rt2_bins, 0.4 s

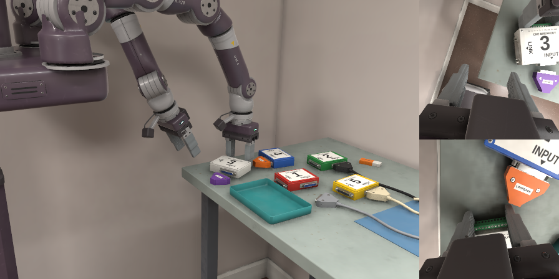R 531 -102 17, 0 0 -100, 41 -91 0, 51. L 391 -36 63, 47 5 -88, 15 -99 2, 66. Camera -143 -1059 471, 49 82 -31, 86 -51 1

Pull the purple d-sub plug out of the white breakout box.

0 127 128 125 130 127 128 87 123 147 128 128 128 128 76
